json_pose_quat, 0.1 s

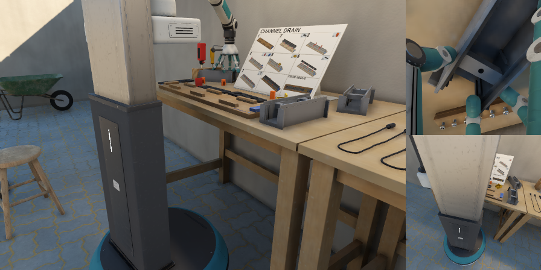R 731 270 922, 0 0 -100, 100 2 0, 57, tips 0 -42 146, 97 -31 142, 23 35 146, -15 21 142, -100 -33 140. Base. Camera -501 -833 1100, 64 69 -34, 73 -68 -1
{"arm": {"position": [0.731, 0.270, 0.922], "rotation": [0.000, -0.699, -0.715, -0.002], "gripper": 0.057, "thumb": [0.000, -0.042, 0.146], "index": [0.097, -0.031, 0.142], "middle": [0.023, 0.035, 0.146], "ring": [-0.015, 0.021, 0.142], "little": [-0.100, -0.033, 0.140]}, "base": [0.000, 0.000, 0.000]}

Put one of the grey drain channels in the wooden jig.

{"arm": {"position": [0.732, 0.271, 0.923], "rotation": [0.001, -0.700, -0.714, -0.001], "gripper": 0.056, "thumb": [0.000, -0.042, 0.145], "index": [0.100, -0.032, 0.140], "middle": [0.022, 0.036, 0.146], "ring": [-0.014, 0.018, 0.141], "little": [-0.101, -0.033, 0.140]}}
